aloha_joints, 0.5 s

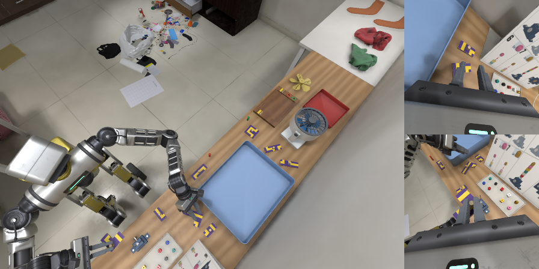R joints 66 43 -32 129 -97 86 18, 402 -81 216, 43 63 -64, 83 -56 0, 10. L joints 55 44 -38 101 -127 74 50, 592 218 101, 69 -24 -69, 4 -93 37, 28. Torso joints 246. Base. Camera 628 196 1090, -25 33 -91, 79 61 1
[0.961, 0.771, -0.665, 1.769, -2.223, 1.293, 0.868, 0.26, 1.148, 0.747, -0.556, 2.244, -1.689, 1.499, 0.316, 0.09, 0.246, 0.000, 0.000, 0.000]

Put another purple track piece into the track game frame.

[1.179, 0.720, -1.039, 1.685, -2.444, 1.225, 1.014, 0.26, 1.148, 0.748, -0.556, 2.244, -1.688, 1.499, 0.316, 0.00, 0.245, 0.000, 0.000, 0.000]
